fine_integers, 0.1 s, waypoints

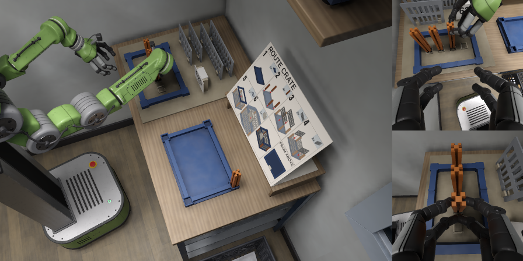R 617 63 130, 10 59 -80, 99 -17 0, 16, tips 18 -14 146, 18 18 146, -18 5 143, -18 -5 142. L 445 115 203, 53 -19 -83, -34 -94 0, 59, tips 18 37 147, 18 -37 147, -18 -37 147, -18 37 147. Base. Camera 328 -838 1268, 22 42 -88, 87 -49 -2
61676,6268,12959,-20209,-17076,-6761,1592,1818,-1389,14573,1842,1803,14607,-1842,459,14252,-1842,-490,14244,44473,11491,20258,28667,-5016,8807,5860,1842,3734,14662,1842,-3725,14672,-1842,-3727,14672,-1842,3740,14673,0,0,0

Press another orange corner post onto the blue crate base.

60766,2875,17461,-21147,-16198,-7095,220,1819,1529,12881,1842,-2368,12055,-1842,-2576,12128,-1842,2532,12120,44481,11471,20273,28670,-5112,8847,5896,1842,3684,14700,1842,-3751,14675,-1842,-3750,14675,-1842,3765,14676,35,61,3
